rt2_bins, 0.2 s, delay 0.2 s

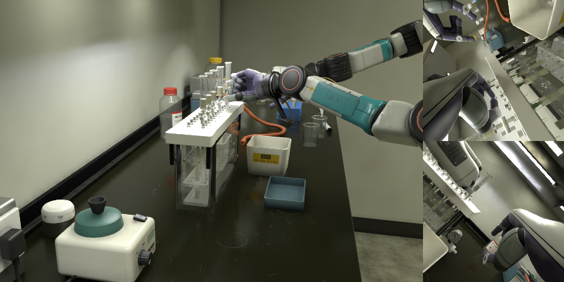R 627 -205 181, 60 -1 -80, 79 17 59, 20, tips 15 20 122, 15 75 123, 6 36 87, -9 31 78, -18 32 70. L 721 -28 213, 96 13 -23, -14 99 0, 0, tips 18 -39 104, 20 -53 103, 6 -33 73, -8 -29 66, -17 -31 59. Camera 497 1061 441, 21 -93 -29, -97 -23 1

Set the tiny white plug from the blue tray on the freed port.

0 128 128 128 128 128 128 198 128 128 128 128 128 128 128 128 128 128 128 128 128 128 128 128 129 127 131 117 128 254 128 128 128 128 128 128 128 128 128 128 128 128 128 128 128
